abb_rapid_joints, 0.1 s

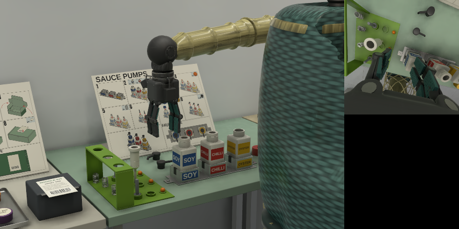R joints 95 15 86 113 93 87 -83, 558 154 165, 1 -1 -100, 1 -100 1, 59. Torso joints 657. Camera -858 918 660, 84 -47 -27, -49 -87 -1
MoveAbsJ [95.2,15.3,86.3,112.8,93.3,86.6,-83.1], vmax, fine, tool0;
g_MoveTo 59.1;
Set_torso [656.8];

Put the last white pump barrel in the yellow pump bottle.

MoveAbsJ [94.3,10.4,86.4,108.1,92.5,86.5,-82.8], vmax, fine, tool0;
